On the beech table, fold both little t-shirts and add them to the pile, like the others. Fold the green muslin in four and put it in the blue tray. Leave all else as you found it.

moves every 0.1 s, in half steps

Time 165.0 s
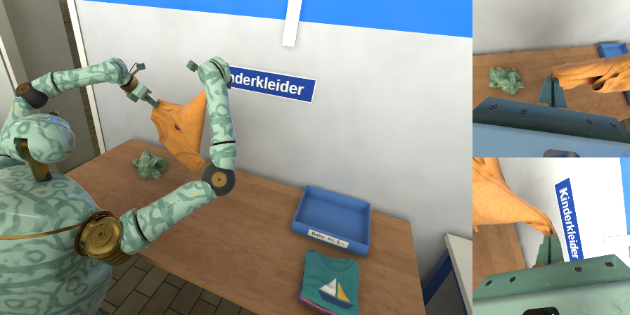C530 R489568491504540591518410539003e494605400 L421603522550574545569496428003e327583479

R548696599 L547698601e529588567
R537652577 L536652574e524572550
R506534516 L507536515e502516511
R468382434 L469382440e478446465
R449298391 L448296396e470412435
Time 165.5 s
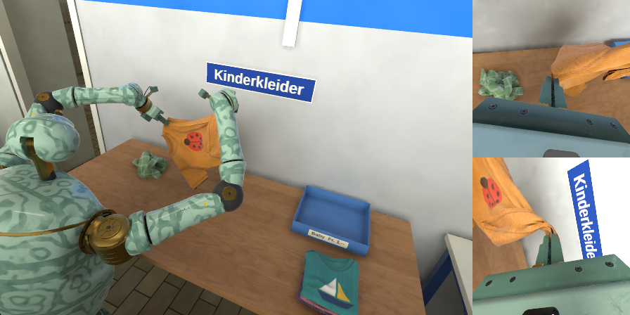C530 R494587502504540592518410539003e499617400 L426622533551574545569496428003e329591486

R463348421 L463348421
R492468487 L494468484
R532614566 L533614562
R549698602e541618504 L550698600e532588566
R533648572 L536650571e524568546
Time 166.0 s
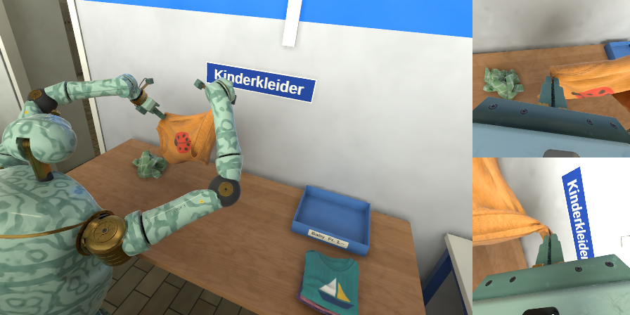C530 R494590503504541591518410539003e499618401 L426625534550574544569496428003e330592487

R505532511 L505532513e503514509
R470384438 L468384441e478448468
R451300398 L450300400e467412436
R461352422 L463352423e482436449
R491466482 L492466480e499484484
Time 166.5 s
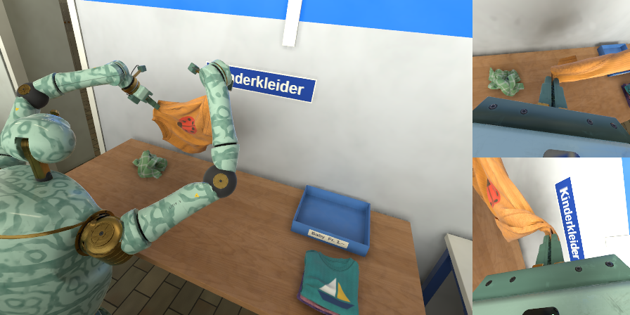C530 R488567490504540592517409539003e494604399 L420602522551573545569496428003e327583479

R532612563 L531610558e515546537
R549698605 L549698602e532588566
R535650576 L536652574
R507542515 L507544515
R477442452 L476440457
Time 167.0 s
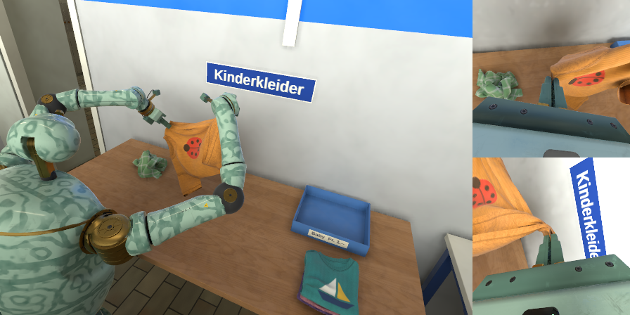C530 R496596506504540591518410539003e500622401 L428632537550574544569496428003e331595489

R465400427 L466398430
R476430450 L475428451
R492478487500500500500
L503502502
hold
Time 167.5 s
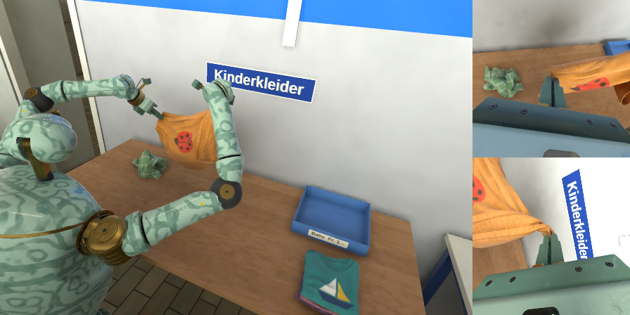C530 R491583497504540592518410539003e499615398 L423618528551574545569496428003e327588484

hold
hold
R499498497 L498498499
R499498497 L498498499
hold
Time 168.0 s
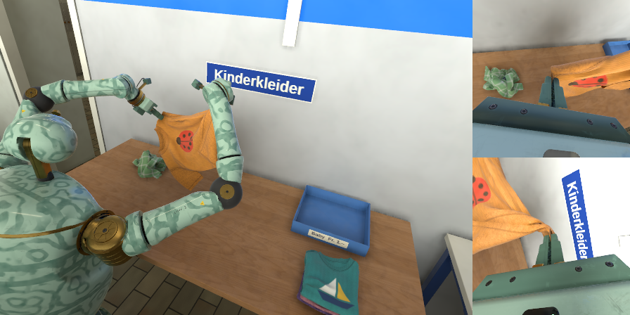C530 R491582496504540592518409539003e499614398 L423617527551574545569496428003e327588484

hold
L498498499
hold
hold
hold
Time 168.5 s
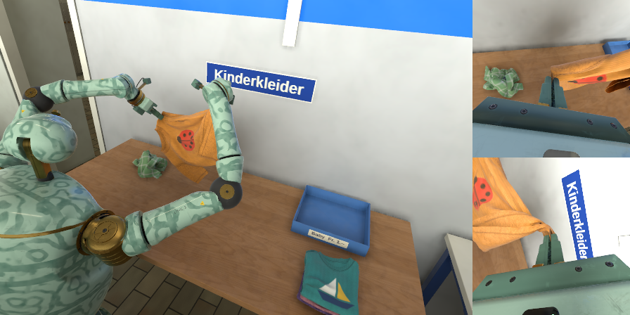C530 R491582496504540592518409538003e499614398 L423617527551574545569496428003e326588484

hold
hold
hold
hold
hold
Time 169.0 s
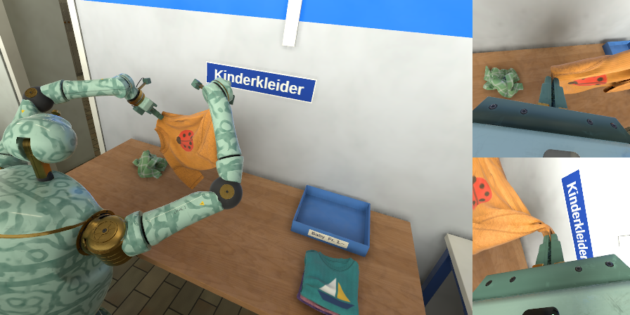C530 R491582496504540592518409538003e499614398 L423617527551574545569496428003e326588484

hold
hold
hold
hold
hold
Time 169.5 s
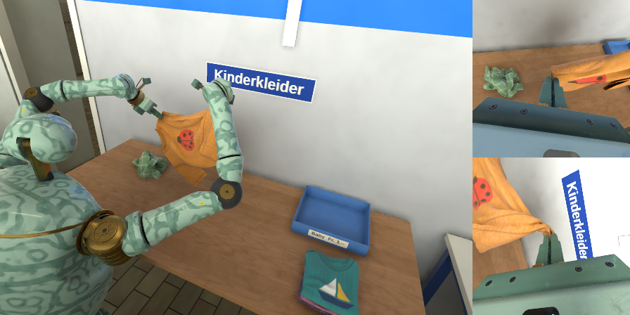C530 R491582496504540592518409538003e499614398 L423617527551574545569496428003e326588484

hold
hold
hold
hold
hold
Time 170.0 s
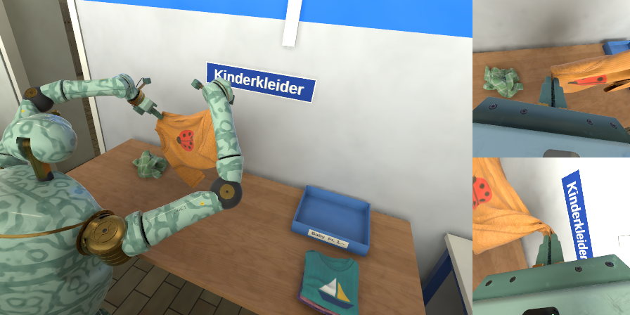C530 R491582496504540592518409538003e499614398 L423617527551574545569496428003e326588484

hold
hold
hold
hold
hold
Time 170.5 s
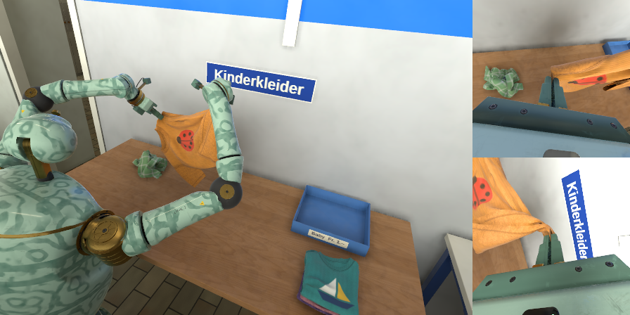C530 R491582496504540592518409538003e499614398 L423617527551574545569496428003e326588484

hold
hold
hold
hold
hold
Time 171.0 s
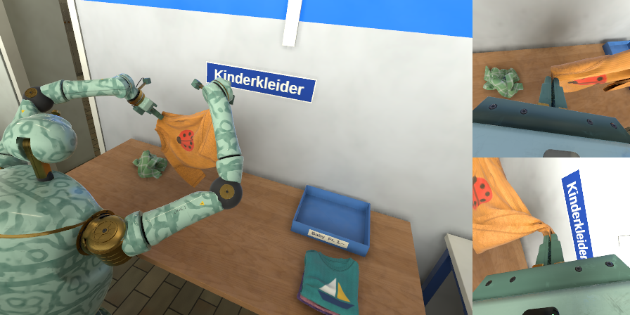C530 R491582496504540592518409538003e499614398 L423617527551574545569496428003e326588484

hold
hold
R500502500499500502500
R508518506492502504500 L502496508
R515536513484502506500 L504494519
R521546519481502506500 L505494525
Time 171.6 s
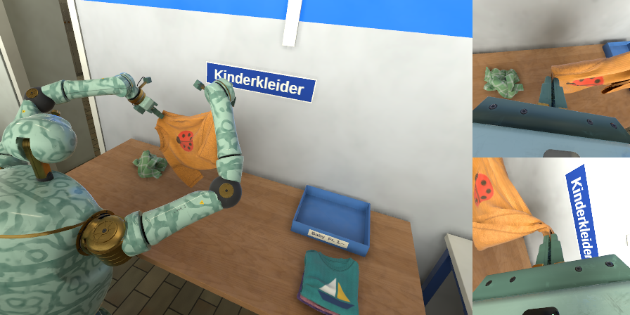C530 R493586497504546589520413544003e498614399 L424617529551574545569496428003e328589484

R521546519481504506500 L505494528
R519544518481504506500 L506492526
R518542520481502506500 L507494525
R518544523481502506500 L508494527
R521546526481504506500 L507496532
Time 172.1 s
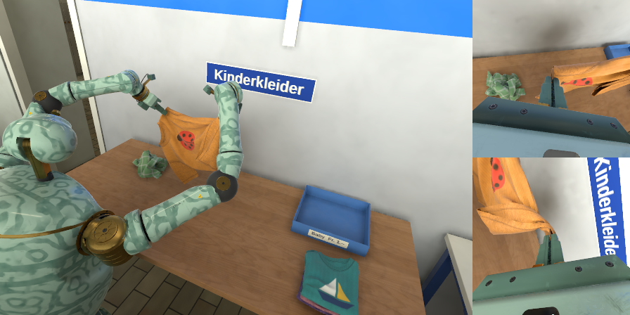C530 R498599503502561579527423558003e495614406 L426615537551574544569496428003e333592486

R521548529481504506500 L509498533
R521550529481504506500 L510496534
R519546528482504505500 L512496532
R517540524483504503500 L509496528
R512528518489502502500 L506496519
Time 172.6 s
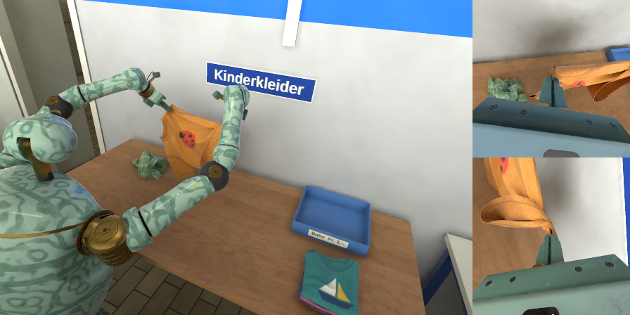C530 R503611511501573569532435569003e488613416 L428615545550574544569496428003e341596487

R506518512492502502500 L504496512
hold
R500500500
hold
hold
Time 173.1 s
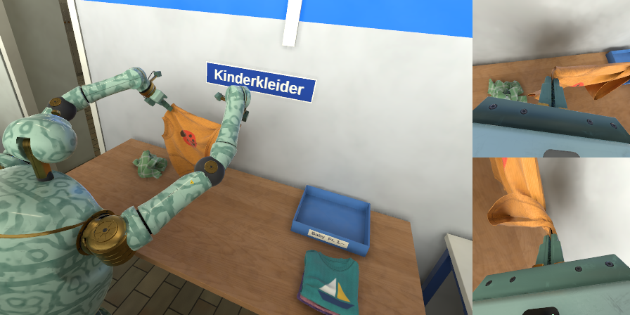C530 R505615513501576565533439572003e486612419 L429615548551574545569496428003e343597487

hold
hold
hold
L500498500
R500500500
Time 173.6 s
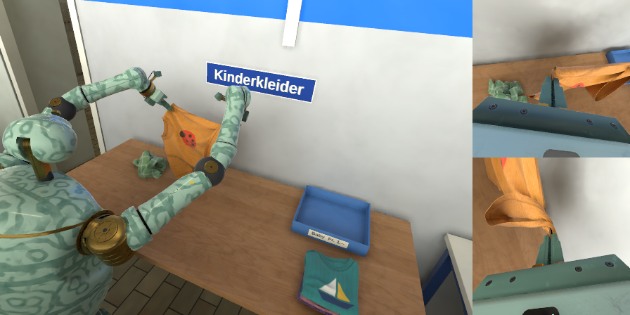C530 R505615513501576565533439572003e486612419 L429615548551574545569496428003e343597486

L500500500
hold
hold
hold
hold
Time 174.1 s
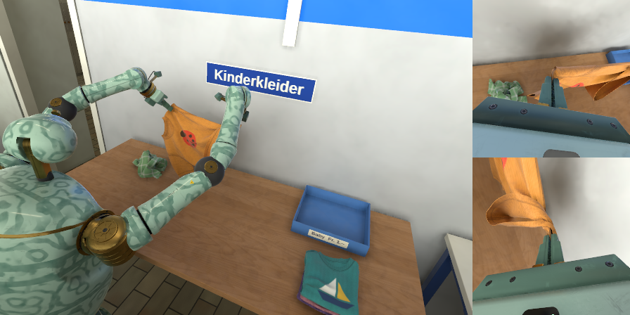C530 R505615513501576565533439572003e486612419 L429615548551574545569496428003e344597487

hold
hold
hold
hold
hold
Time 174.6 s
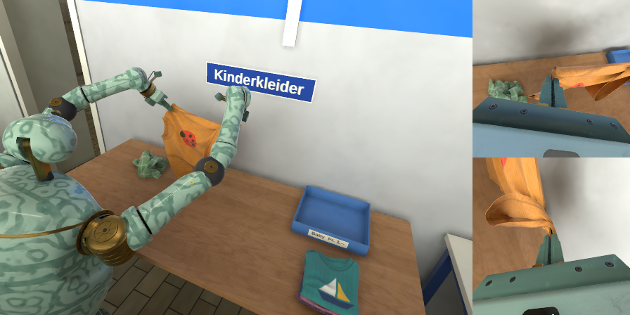C530 R505615513501576565533439572003e486612419 L429615548551574545569496428003e344597487

hold
hold
hold
hold
hold
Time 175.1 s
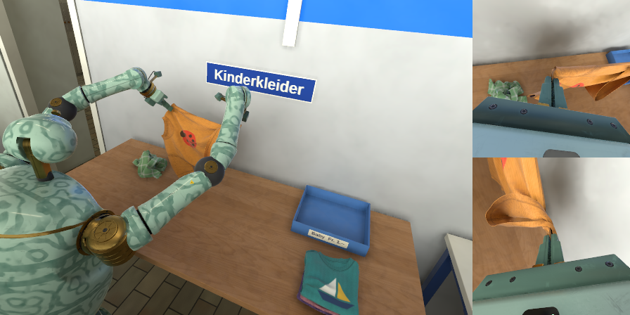C530 R505615513501576565533439572003e486612419 L429615548551574545569496428003e344597487

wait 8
R505500496
R510502492
R510504492
R509504494
R505500496
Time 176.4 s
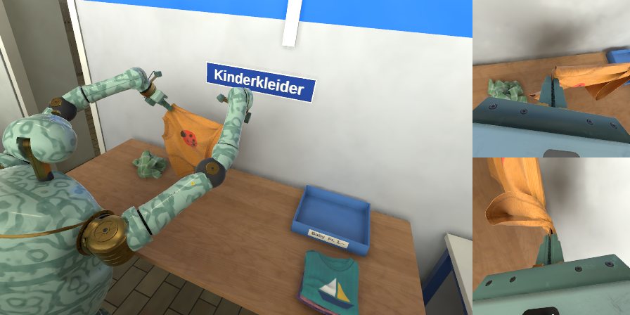C530 R507616512501576565533439572003e487613419 L429615548551574545569496428003e344597487

R502500497
hold
hold
hold
hold
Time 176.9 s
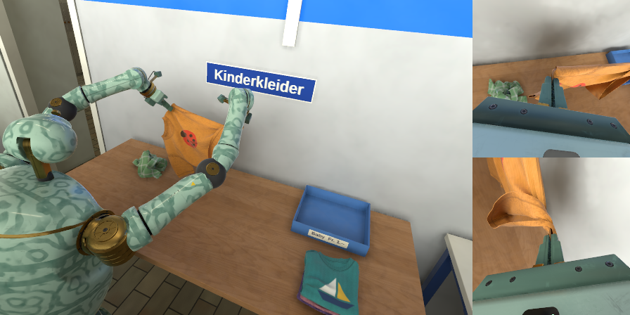C530 R508616512501576565533439572003e487613418 L429615548551574545569496428003e344597487

hold
hold
hold
hold
hold
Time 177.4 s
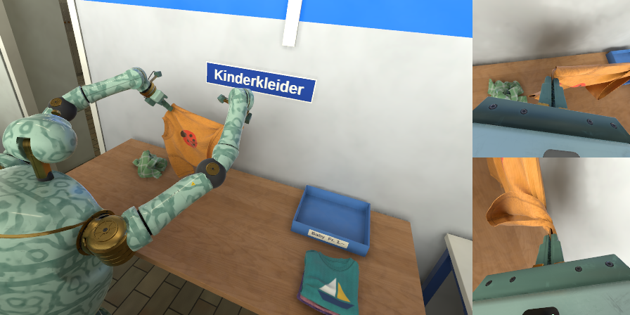C530 R508616512501576565533439572003e487613418 L429615548551574545569496428003e344597487

hold
hold
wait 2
R505502496
R510508492
R511510491
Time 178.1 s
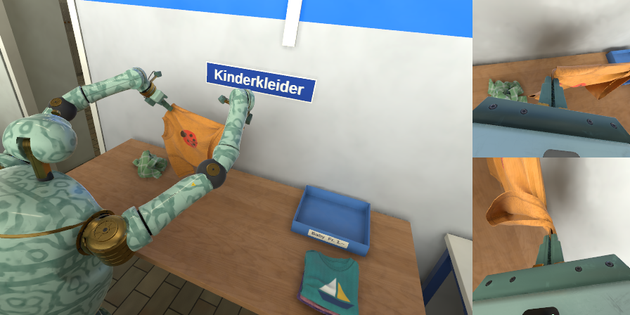C530 R509617512501576565533439572003e487614418 L429615548551574545569496428003e344597487

R510510492
hold
R501500498
hold
hold
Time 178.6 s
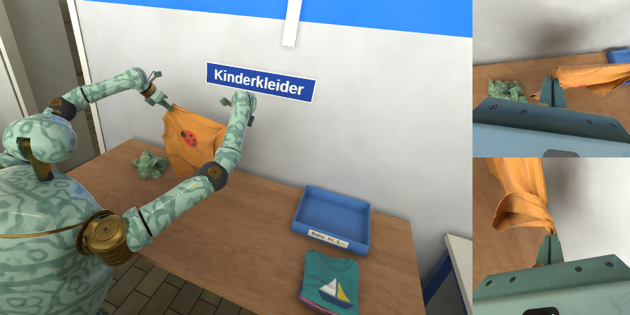C530 R510618511501576565533439572003e488615417 L429615548551574545569496428003e344597487

hold
hold
R502502497
R506506495
R509508494
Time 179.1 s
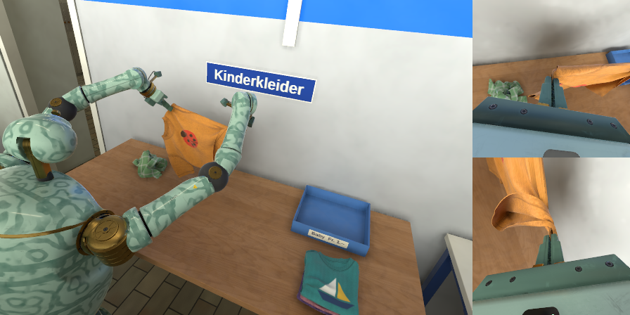C530 R511619511501576565533439572003e489616417 L429615548551574545569496428003e344597487

R509508494
hold
hold
hold
hold
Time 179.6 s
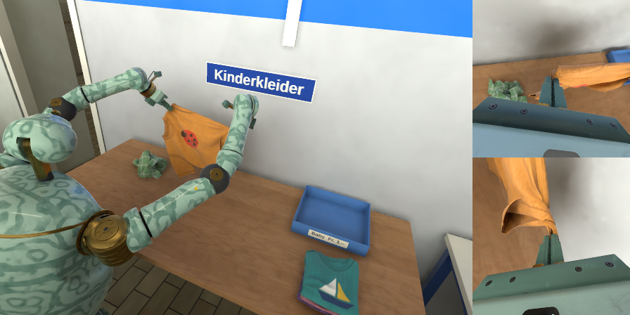C530 R512620510501576565533439572003e490616416 L429615548551574545569496428003e344597487

R502502497
R505506496
R506506495
R506506495
hold
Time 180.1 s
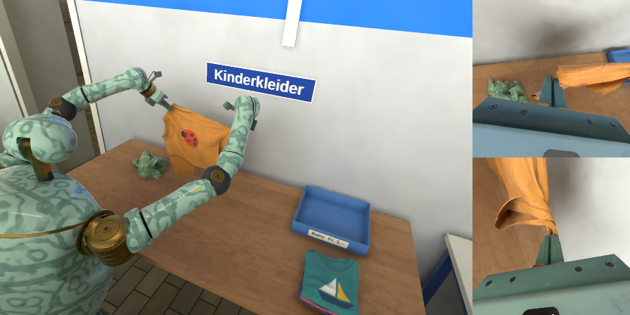C530 R513622510501576565533439572003e491618415 L429615548551574545569496428003e344597487

hold
hold
hold
hold
hold
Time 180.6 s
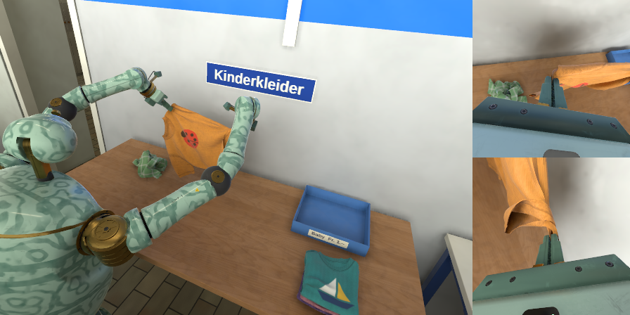C530 R513622509501576565533439572003e491618415 L429615548551574545569496428003e344597487

hold
hold
hold
hold
hold
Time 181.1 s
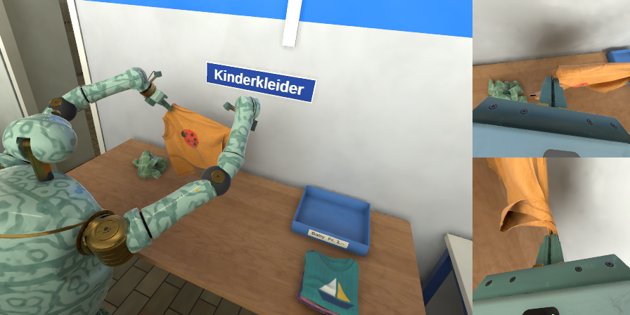C530 R513622509501576565533439572003e491618415 L429615548551574545569496428003e344597487

hold
hold
hold
hold
hold
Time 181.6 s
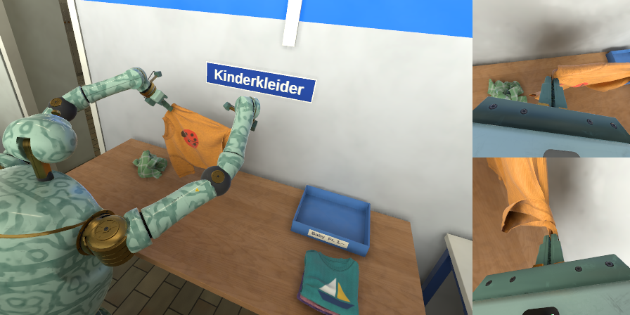C530 R513622509501576565533439572003e491618415 L429615548551574545569496428003e344597487

hold
hold
hold
hold
hold
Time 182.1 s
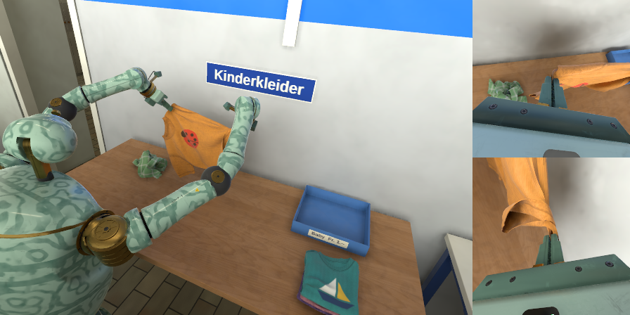C530 R513622509501576565533439572003e491618415 L429615548551574545569496428003e344597487

hold
R495520494498500499500 L497510493e488492499
R491544489497500501500e525528471 L496524488
R486556481496500502500 L494534481
R482556470495500504500 L488540472
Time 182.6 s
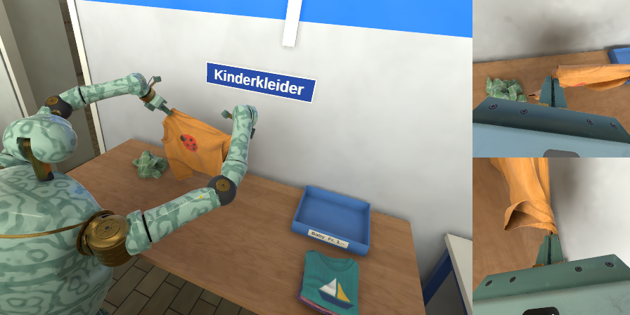C530 R512632507501577563534440573003e495623411 L428621545550574545569497428003e339596487

R475560456491500503500 L479548456497500501500
R471564441488500504500 L472556442493498503500
R465564427487500505500 L467562431489496505500
R462562418484500506500 L463564423488496506500
R462556415481500506500 L461560422488496506500e464482492
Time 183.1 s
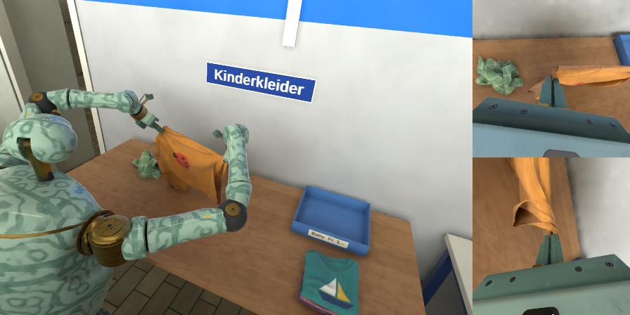C530 R503648489499584554536450578003e504632394 L421637528547578541571494430003e325594488

R459548415481500506500 L462556425488496506500e471482489
R459544415480500508500 L465554424487496508500e477486491
R462542415478500507500 L465554424487496508500e481488492
R463540416478502507500 L464554426487496508500e487488491
R462540418478502507500 L465556427486496510500e491490492
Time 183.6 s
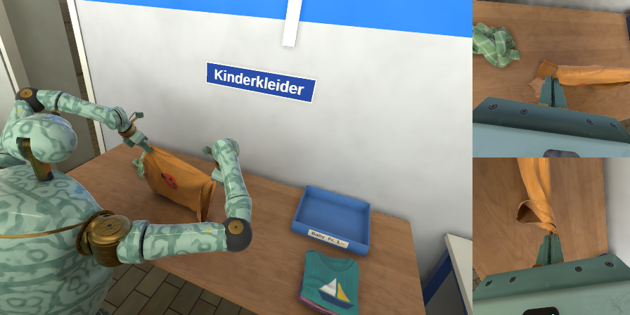C530 R494658469495591541539464584003e507634379 L412651510542584535574491433003e319590486

R463546421478500507500 L467558428486496510500e497492493
R466548426481500506500 L467562428486494510500
R467550428481500506500 L467562431486494510500
R467550428479500505500 L468564434486494510500
R468552434479500505500 L470566438485494511500
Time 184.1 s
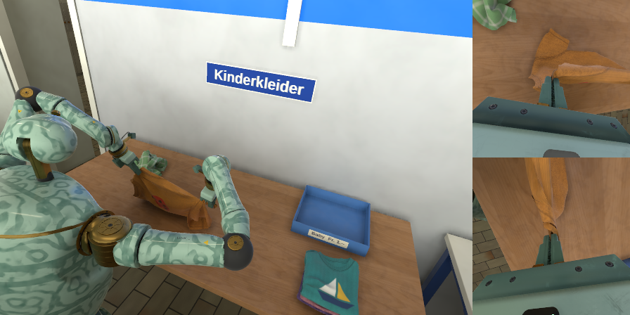C530 R485673447491597523541482589003e507636366 L403669489532591525578489439003e320588485

R472556439479500505500 L472566442485494511500
R474558443481500506500 L474566446486492510500
R474560446481500506500 L475568449486492510500
R476562450481500504500 L477570452484494509500
R479564454481500504500 L479570456484494509500
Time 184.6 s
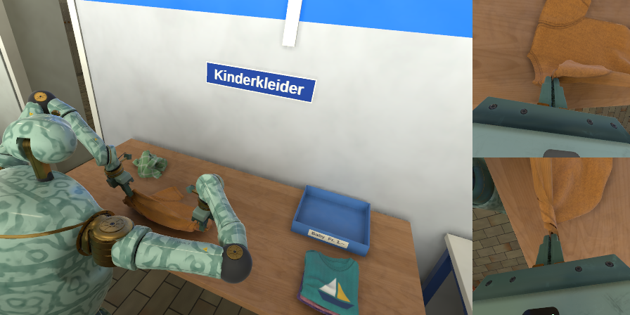C530 R478689433487599506542500591003e506639360 L397688476523596513583488445003e328592487

R480564459482500502500 L481568460486492510500
R482560463483500503500 L483564464488492511500
R486556468486500503500 L484558470488494511500
R488552472487500501500 L488552475489496509500
R487548476487498501500 L490548479489496509500
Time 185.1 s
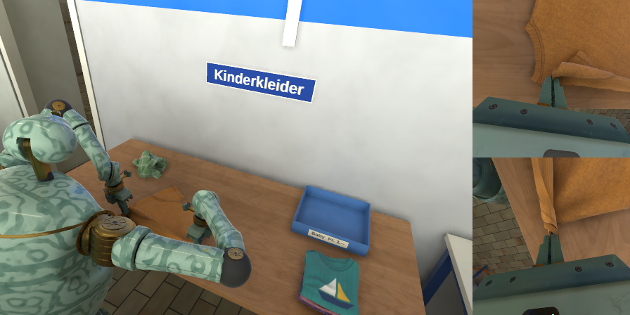C530 R474704425485599493542513590003e506642359 L393703468513599504587490451003e337601491

R489542480487498501500 L491542482490494508500
R494524488 L495524489494496505500
L498508496
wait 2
R500500500
hold
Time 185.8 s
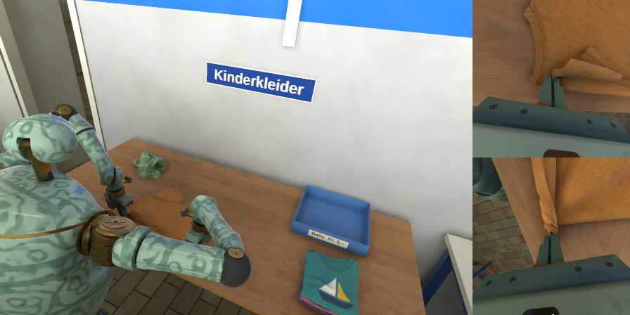C530 R473710422484598488541518589003e506644361 L392709465509600499588492454003e341606492

hold
L499500502
hold
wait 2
R500498500501500498538
R502496501504500498500
